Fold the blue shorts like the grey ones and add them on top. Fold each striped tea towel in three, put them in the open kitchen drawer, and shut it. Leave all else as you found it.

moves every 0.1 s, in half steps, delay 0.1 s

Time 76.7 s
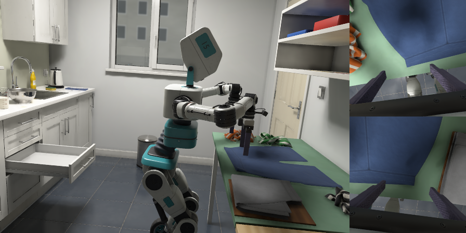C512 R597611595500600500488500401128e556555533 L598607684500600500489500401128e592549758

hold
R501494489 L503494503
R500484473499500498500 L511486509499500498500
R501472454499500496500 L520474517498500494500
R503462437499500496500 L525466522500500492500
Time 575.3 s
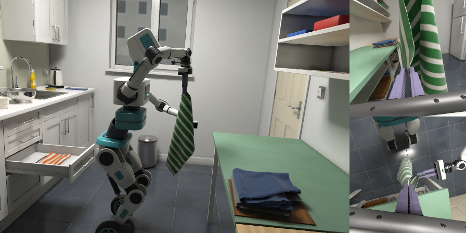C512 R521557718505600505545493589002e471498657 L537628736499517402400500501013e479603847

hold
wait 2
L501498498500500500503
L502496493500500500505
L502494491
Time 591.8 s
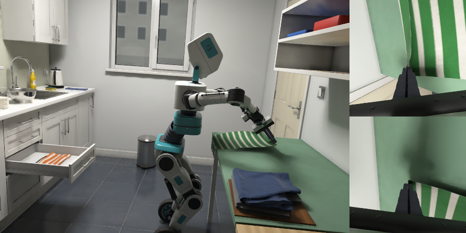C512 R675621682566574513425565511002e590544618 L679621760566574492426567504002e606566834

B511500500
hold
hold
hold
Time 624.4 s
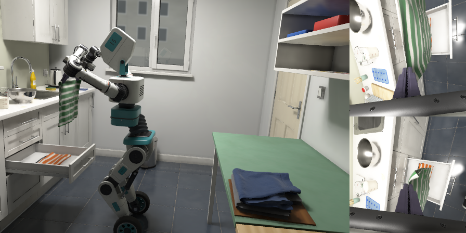C512 R314554796447585504585553494002e381508860 L310554735447585504585553494002e353524663

hold
hold
hold
hold
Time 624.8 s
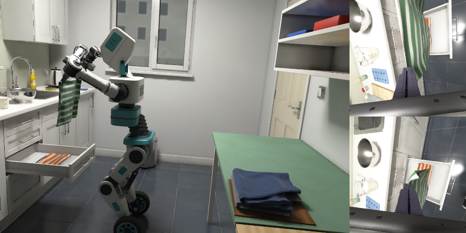C512 R314554796447585504585553494002e381508860 L310554735447585504585553494002e353524663

hold
hold
hold
hold
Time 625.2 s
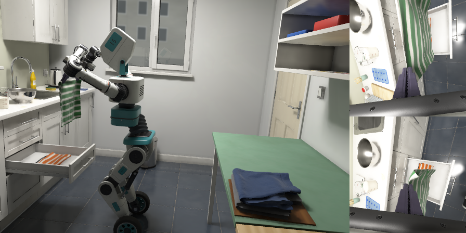C512 R314554796447585504585553494002e381508860 L310554735447585504585553494002e353524663

hold
hold
hold
hold
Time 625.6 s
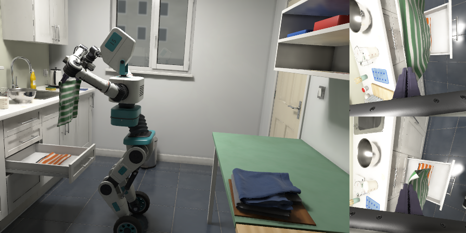C512 R314554796447585504585553494002e381508860 L310554735447585504585553494002e353524663

hold
hold
hold
hold
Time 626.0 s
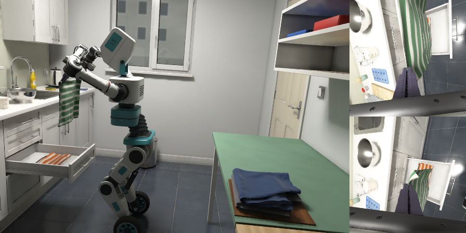C512 R314554796447585504585553494002e381508860 L310554735447585504585553494002e353524663

hold
R500502500 L500502500
R500506500e500506500 L500506500e500506500
R500516500e500516500 L500516500e500516500
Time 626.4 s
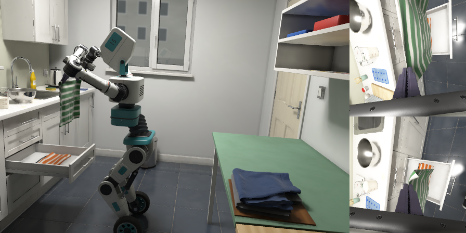C512 R314554796447585504585553494002e381508860 L310554735447585504585553494002e353525663

R500524500e500526500 L500524500e500526500
R500532500e500534500 L500532500e500534500
R500540500e500540500 L500540500e500540500
R500548500e501544502 L500548500e499544498
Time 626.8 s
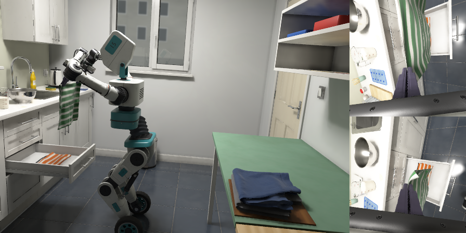C512 R314561796447585504585553494002e381516860 L310562735447585504585553494002e353532663

R500552500e499546502 L500552500e499546498
R500550500e499544502 L500550500e499546498
R500542500e500542500 L500544500e500544500
R500540500e500542500 L500540500e500542500
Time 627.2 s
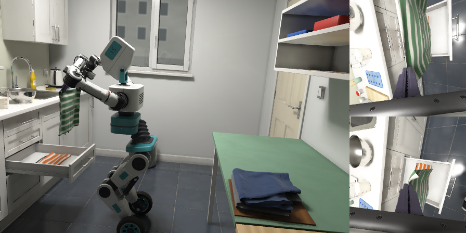C512 R314572796447585504585553494002e381525860 L310572735447585504585553494002e353542663

R500540500e500542500 L500540500e500542500
R500542500e500542500 L500542500e500542500
R500540500e502540499 L500540500e500542500
R500540500e500540500 L500542500e500542500
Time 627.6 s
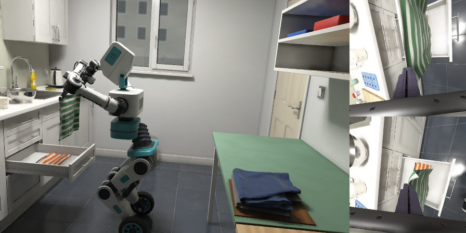C512 R314582796447585504585553494002e381534860 L310582735447585504585553494002e353551663

R500540500e500540500 L500540500e500540500
R500538500e500540500 L500538500e500540500
R500540500e500540500 L500540500e500540500
R500540500e500540500 L500540500e500540500
